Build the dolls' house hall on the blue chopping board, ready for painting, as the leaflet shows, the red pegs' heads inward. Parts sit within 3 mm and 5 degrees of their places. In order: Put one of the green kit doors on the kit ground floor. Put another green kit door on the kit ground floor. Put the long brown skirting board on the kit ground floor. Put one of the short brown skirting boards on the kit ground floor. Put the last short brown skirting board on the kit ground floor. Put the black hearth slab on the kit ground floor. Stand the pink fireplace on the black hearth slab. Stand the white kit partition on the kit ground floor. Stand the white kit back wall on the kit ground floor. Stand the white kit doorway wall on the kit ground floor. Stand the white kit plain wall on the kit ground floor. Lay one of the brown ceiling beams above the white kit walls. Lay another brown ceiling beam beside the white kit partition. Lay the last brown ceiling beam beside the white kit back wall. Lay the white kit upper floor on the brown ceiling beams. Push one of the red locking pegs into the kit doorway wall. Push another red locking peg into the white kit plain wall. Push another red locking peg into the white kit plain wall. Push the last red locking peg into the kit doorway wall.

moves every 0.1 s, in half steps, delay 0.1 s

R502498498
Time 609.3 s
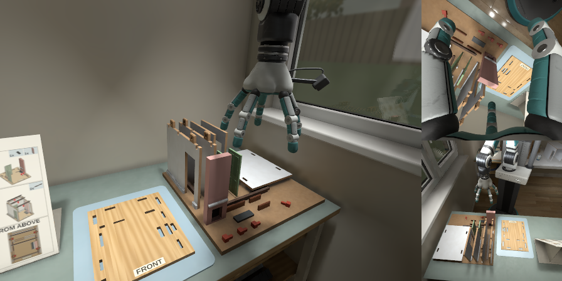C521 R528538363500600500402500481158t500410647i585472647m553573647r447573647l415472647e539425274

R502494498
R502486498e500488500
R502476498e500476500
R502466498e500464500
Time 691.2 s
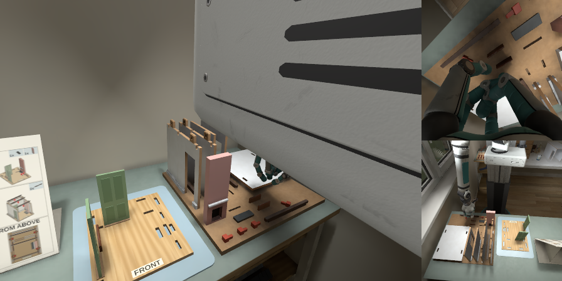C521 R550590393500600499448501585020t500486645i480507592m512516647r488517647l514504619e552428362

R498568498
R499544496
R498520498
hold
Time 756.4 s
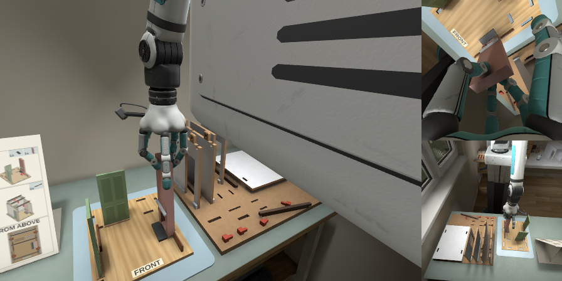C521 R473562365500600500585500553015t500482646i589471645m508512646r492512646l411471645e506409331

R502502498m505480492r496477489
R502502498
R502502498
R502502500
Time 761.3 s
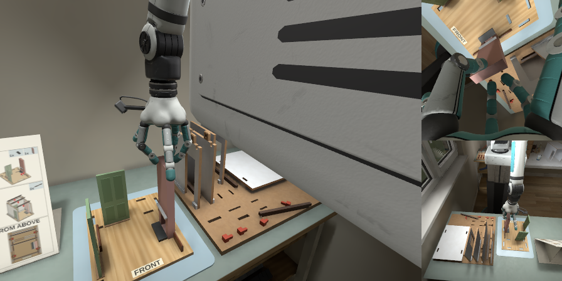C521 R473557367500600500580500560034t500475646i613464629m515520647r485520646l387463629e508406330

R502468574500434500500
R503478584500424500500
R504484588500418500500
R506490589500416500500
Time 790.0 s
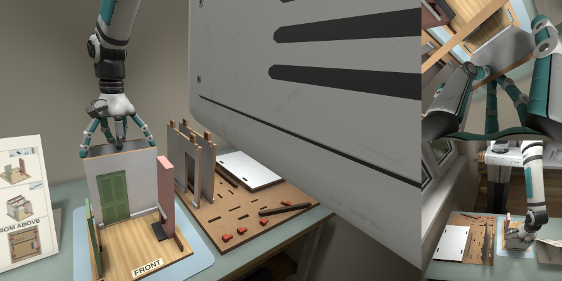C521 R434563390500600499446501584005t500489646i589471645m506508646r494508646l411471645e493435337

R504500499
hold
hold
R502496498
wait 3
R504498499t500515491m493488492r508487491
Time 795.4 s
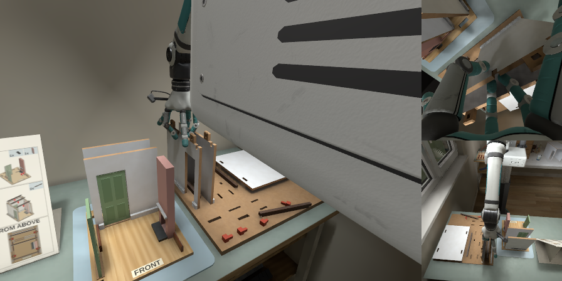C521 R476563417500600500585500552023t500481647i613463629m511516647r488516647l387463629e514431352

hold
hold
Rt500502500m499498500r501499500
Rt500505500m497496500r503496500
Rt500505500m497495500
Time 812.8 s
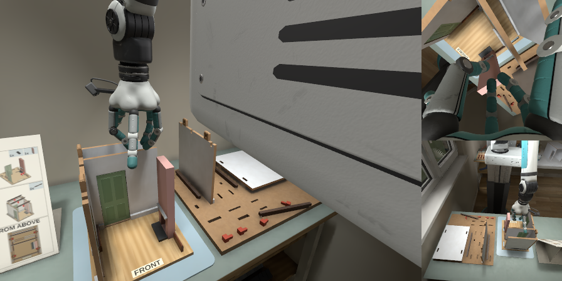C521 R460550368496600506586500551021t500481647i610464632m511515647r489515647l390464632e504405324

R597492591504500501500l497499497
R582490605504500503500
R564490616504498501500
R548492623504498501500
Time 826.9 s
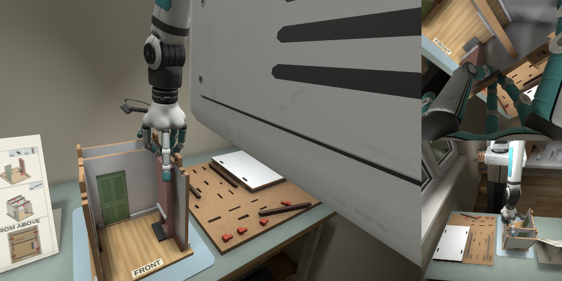C521 R470562376495599509586499552005t500490646i611463630m506508646r495508646l388464629e507411334

R502502498
R502502498
R504502499
R504502499
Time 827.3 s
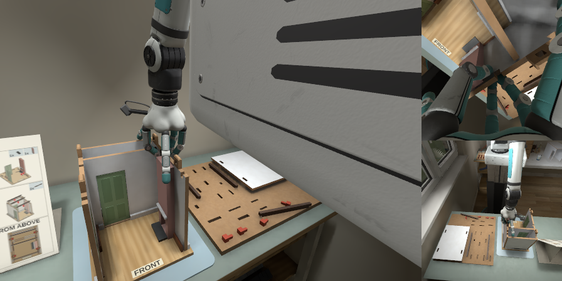C521 R470564376495599509586499552005t500490646i611463630m506508646r495508646l388464629e506412334

R504502499
R502496498
hold
hold
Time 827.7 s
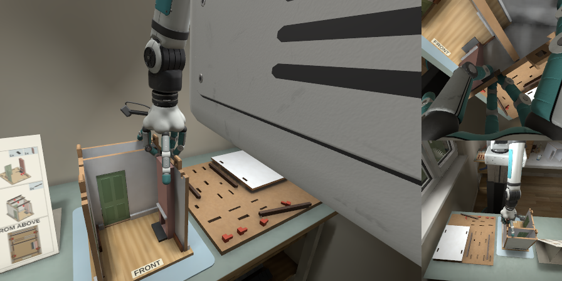C521 R470564377495599509586499552005t500490646i611463630m506508646r495508646l388464629e506412334

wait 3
Rt500524483m488482486r513482485
R504498499t500512493m495491494r506491494
Rt500499500m501500500r499500500
hold
Rm501500500r499500500
Rt500500499m501501499r499501499
Rt500500499
R502498498t500496499m503505499r496505499
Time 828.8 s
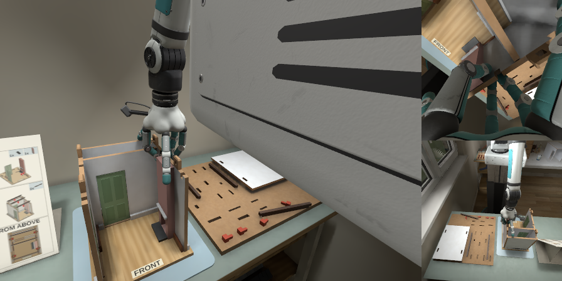C521 R470564376495599509586499552010t500486646i611463630m508510646r493510646l388464629e506412334

Rt500494500i501500500m503506500r496506500l499500500
Rm502504501r497504501
Rt500498501
hold
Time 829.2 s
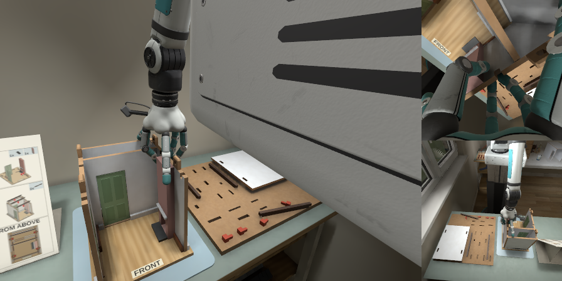C521 R470564376495599509586499552021t500481646i612463629m511515646r489515647l387464629e506412334

Rt500501500
Ri501500500
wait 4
R502480498
R504460499
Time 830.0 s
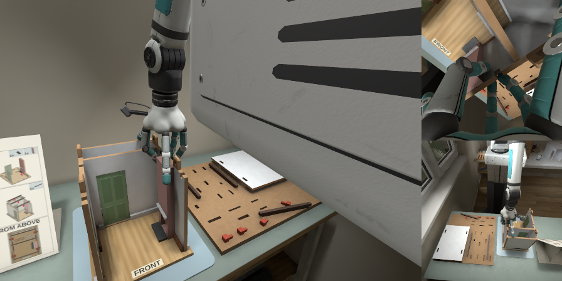C521 R470563376495599509586499552021t500482647i613463629m511515647r489515647l387464629e507411334

R511448498500498500500
R523446498498496500500
R549460497496488497500
R578480496496478497500
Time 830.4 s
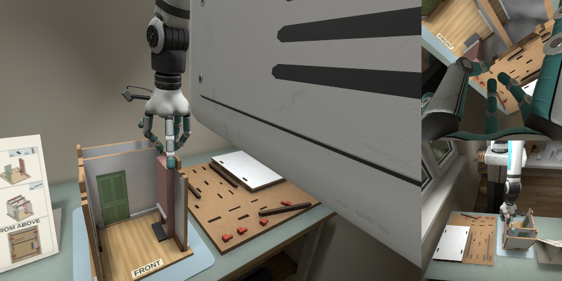C521 R473553376495600508584500554021t500482647i613463629m511515647r489515647l387464629e511405331

R607504496495468495500
R625520495495464495500
R633530498493458495500
R634536503493452495500
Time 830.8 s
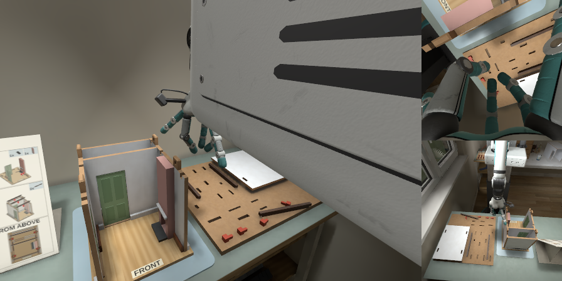C521 R501556376497600503565500576021t500482647i613463629m511515647r489515647l387464629e524401336

R635538509491446496500
R634538515491442496500
R632538525489436496500
R629540528486430497500
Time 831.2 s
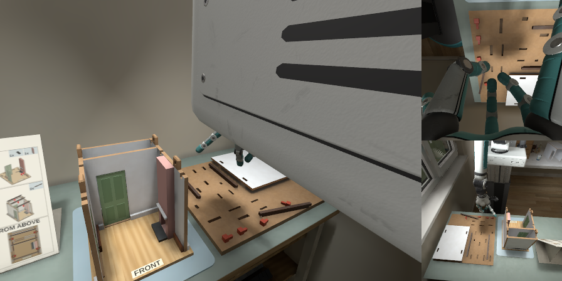C521 R529565379500600494528505596021t500482647i613463629m511515647r489515647l387464629e538407347

R622552531486430499500
R610570531487434502500
R587594526489446502500
R563610520492460500500
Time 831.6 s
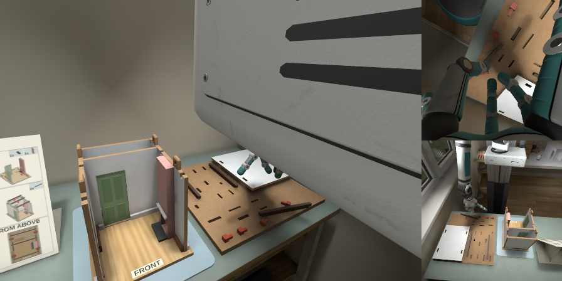C521 R553580385503599485481515597021t500482647i613463629m511515647r489515647l387464629e552423359

R539612511496476499500
R519600506500488498500
R506576501
R500550500
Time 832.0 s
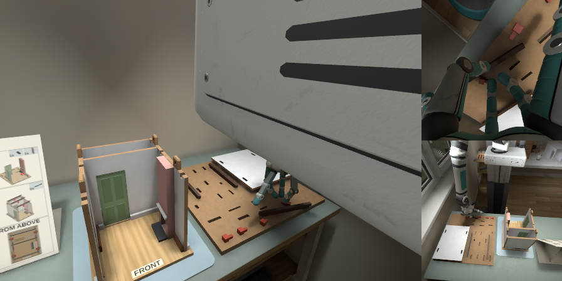C521 R559600387505598483470518594021t500482647i613463629m511515647r489515647l387464629e555439366

R498522500500500500500
hold
R500498498
hold
hold
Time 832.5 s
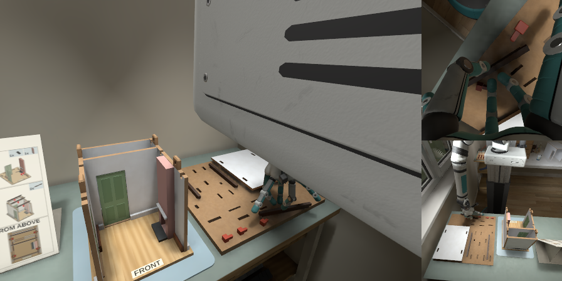C521 R559605387505598483470518594021t500482647i613463629m511515647r489515647l387464629e555446367

hold
hold
R498500498
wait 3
R500508498
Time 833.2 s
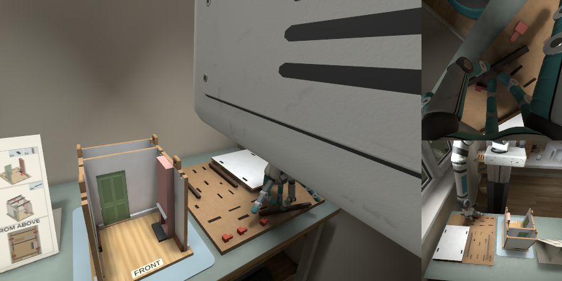C521 R558605387505598483470518594021t500482647i613463629m511515647r489515647l387464629e555446367

R500518498
R500524500
R500520502
R500512498
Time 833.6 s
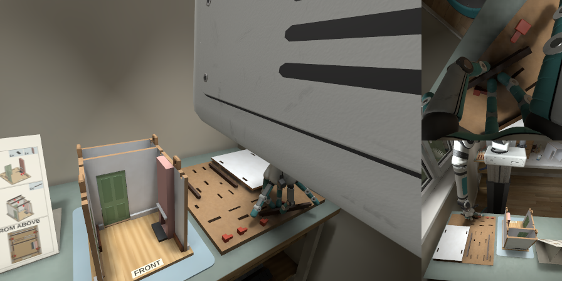C521 R558609387505598483470518594021t500482647i613463629m511515647r489515647l387464629e555449368

hold
hold
Rt500504500m498497500r502497500
Rt500505500m497496500r503496500
Rt500505500m497496500r503496500
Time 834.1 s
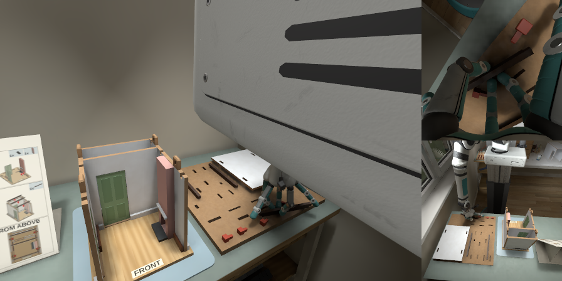C521 R558610387505598483470518594019t500483647i613463629m511514647r490514647l387464629e555451368

Rt500505500m497496500r503496500
Rm497496500r503496500
Rt500505497i499500501m497497497r503496497
Rt500515490i496501503m492490492r508489492l504501504
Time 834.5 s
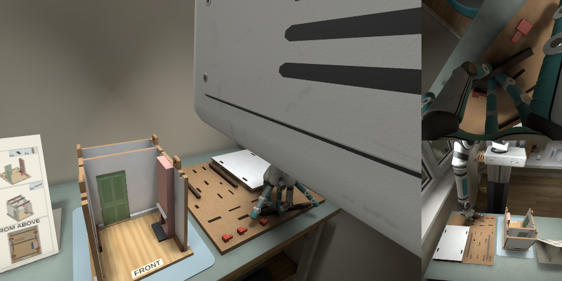C521 R558610387505598483470518594010t500487648i613463629m508510648r493510648l387464629e555451368

Rt500523483i494502505m488483486r512483486l506502505
Rt500524482i494502505m487482485r513481484l506502505
Ri494502505m487481485l506502505
Ri494502505l506502505
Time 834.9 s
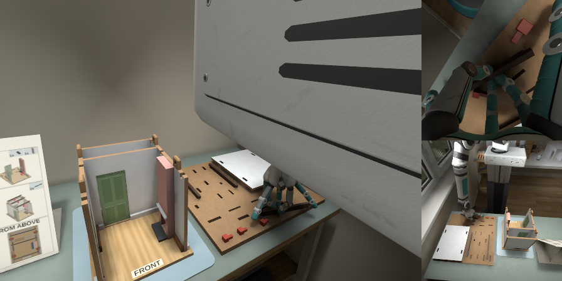C521 R558610387505598483470518594006t500490645i607465634m506510646r494510646l393466634e555451368

Rt500522484i494502504m488481485r512480484l506502505
Ri494502504l506502504
Ri505498495l495498496
Rl495498496
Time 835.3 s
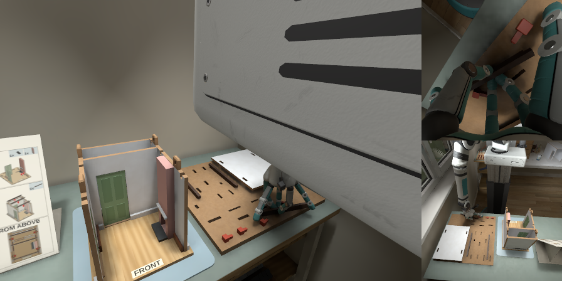C521 R558610387505598483470518594006t500490645i600467639m506510646r494510646l399467639e555451368

Ri508497493l495498496
Ri507498494l495498495
hold
Rl495499495
